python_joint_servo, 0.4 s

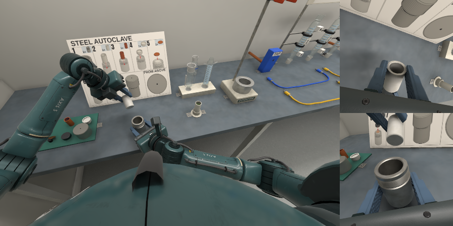R joints 25 20 -71 111 -25 -47 -121, 434 80 43, 78 54 -30, 57 -82 0, 49. L joints 45 29 -34 101 -126 91 54, 536 129 115, 33 -37 -87, 13 -90 42, 33. Torso joints 428. Base. Head -7 49. Camera 107 -9 492, 65 -7 -76, -11 -99 0
right.servo_j([0.434, 0.355, -1.237, 1.937, -0.445, -0.824, -2.112])
right.gripper.move(0.049)
left.servo_j([0.778, 0.498, -0.591, 1.756, -2.191, 1.584, 0.936])
left.gripper.move(0.033)
torso.move(0.428)
base.move(0.000, 0.000, 0.000)
head.move(-0.114, 0.863)

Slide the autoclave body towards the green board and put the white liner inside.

right.servo_j([0.453, 0.289, -1.255, 1.882, -0.448, -0.819, -2.118])
right.gripper.move(0.039)
left.servo_j([0.625, 0.649, -0.521, 2.001, -2.172, 1.331, 0.663])
left.gripper.move(0.025)
